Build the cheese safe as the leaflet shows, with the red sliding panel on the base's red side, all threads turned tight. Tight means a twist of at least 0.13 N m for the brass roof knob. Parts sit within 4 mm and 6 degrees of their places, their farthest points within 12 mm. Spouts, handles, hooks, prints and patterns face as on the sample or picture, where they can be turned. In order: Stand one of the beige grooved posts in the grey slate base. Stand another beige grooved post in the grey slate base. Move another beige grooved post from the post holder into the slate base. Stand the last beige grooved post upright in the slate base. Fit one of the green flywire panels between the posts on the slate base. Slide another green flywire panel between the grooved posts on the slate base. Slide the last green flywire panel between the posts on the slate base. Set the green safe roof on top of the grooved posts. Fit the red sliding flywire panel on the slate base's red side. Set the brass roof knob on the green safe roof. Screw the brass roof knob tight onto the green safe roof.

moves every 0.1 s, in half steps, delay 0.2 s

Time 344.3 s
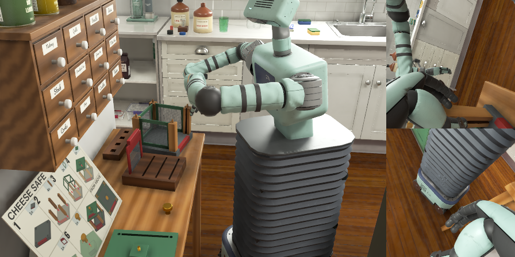C528 R512712717503594534535531411042t513512605i518567605m504567606e567638725 L502676627469594514462501408026t512480604i518441606m503442606e515622529

L493496500
L495496501
L495496501
hold
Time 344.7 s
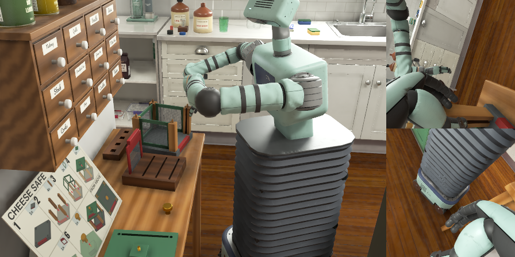C528 R512712717503594534535531411042t513512605i518567605m504567606e567638725 L500676627469594514462502408026t512480604i518441606m503442606e515623530

L500498500
L500498500
Lm501499499
L501496498
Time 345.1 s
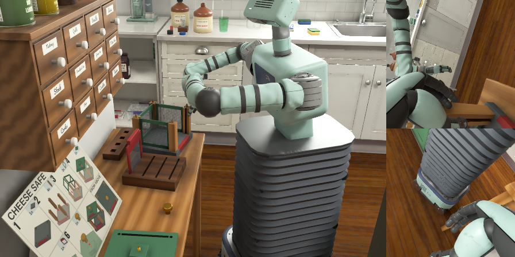C528 R512712717503594534535531411042t513512605i518567605m504567606e567638725 L499677628469594514462502408025t512480604i518441606m503442606e515623530

hold
hold
L509496496t500503500i500498500m499498501
L517494491t500508500i500492500m499492501
L515496483500494500500t500514500i500487499m500487500
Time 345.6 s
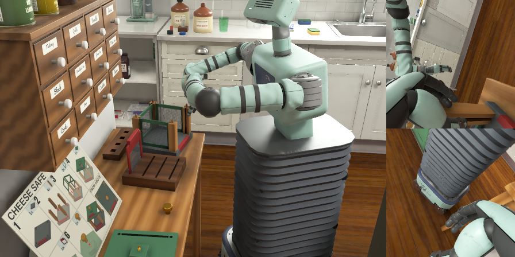C528 R512712717503594534535531411042t513512605i518567605m504567606e567638725 L500676628469594514462502408027t512480604i518441606m504441605e515623530

L507498476501486498500t501516500i500485500m500485500
L503500460499478497500
L503504441499470497500i500494500
L504504428500460496500
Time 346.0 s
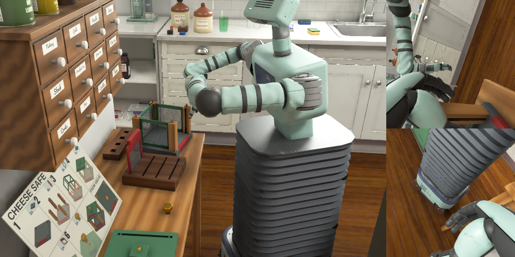C528 R512712717503594534535531411042t513512605i518567605m504567606e567638725 L501677620469594510474502403060t513497605i518425606m503424605e515620524

L503506418499454495500t500501500
L502506415499452495500
L502508415499452495500
L502506415499452495500
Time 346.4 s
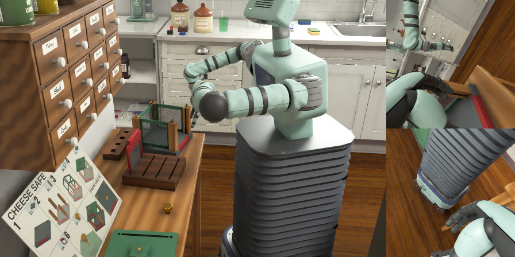C528 R512712717503594534535531411042t513512605i518567605m504567606e567638725 L501679602471596500509502400062t513498605i518423606m503424605e519620509

L500506414500452496500
L496508414500450496500
L492508416501450494500
L486506417501452494500
